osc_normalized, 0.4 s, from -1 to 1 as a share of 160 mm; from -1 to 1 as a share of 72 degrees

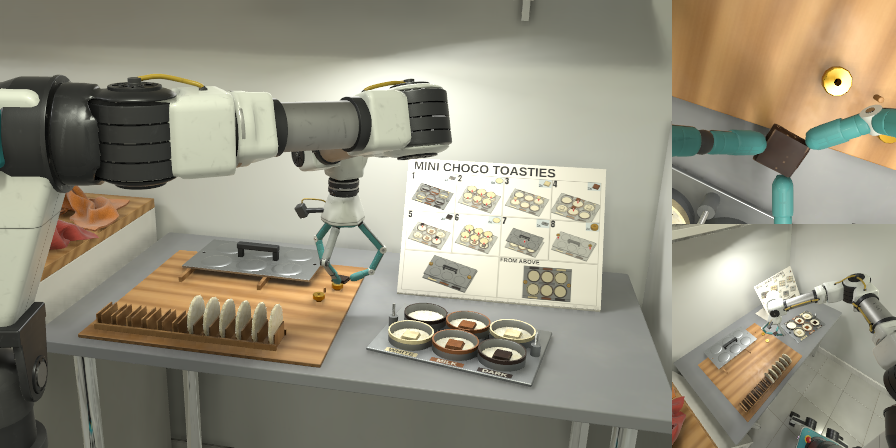R 542 -473 810, -1 1 -100, 91 -42 -1, 31, tips 0 -20 166, 21 11 167, -20 10 167. Base. Camera -831 -408 1421, 95 -4 -32, -3 -100 1

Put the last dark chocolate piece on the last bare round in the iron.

[-0.187, -0.568, -0.010, -0.002, -0.006, -0.008, 0.81, 0.000, -0.007, 0.005, -0.001, 0.007, 0.000, 0.000, 0.000, 0.000, 0.000, 0.000, 0.000]
